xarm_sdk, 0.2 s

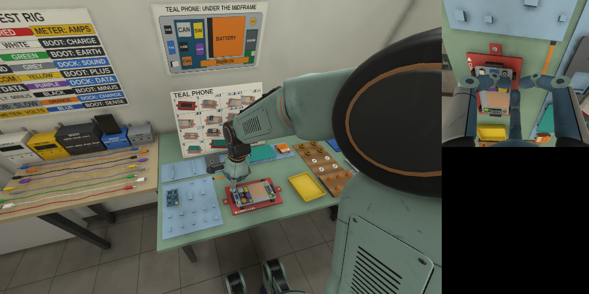R 380 58 855, 0 0 -100, 91 -41 0, 16, tips 0 -16 132, 14 8 132, -14 8 132. Base. Head -14 46. Camera 62 190 1396, 68 -17 -72, -25 -97 0
arm.set_servo_cartesian([380.0, 58.2, 855.2, -179.7, -0.1, 65.8])
arm.set_gripper_position(97)
arm.move_thumb(0.0, -16.3, 132.0)
arm.move_index(13.7, 7.8, 132.3)
arm.move_middle(-14.1, 7.9, 132.1)
base.move(0.0, 0.0, 0.0)
head.move(-14.2, 45.7)

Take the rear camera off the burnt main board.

arm.set_servo_cartesian([346.9, 46.0, 852.2, -179.2, 0.0, 60.3])
arm.set_gripper_position(107)
arm.move_thumb(0.0, -16.7, 132.1)
arm.move_index(14.3, 8.2, 132.7)
arm.move_middle(-14.9, 8.3, 132.6)
head.move(-14.3, 45.7)
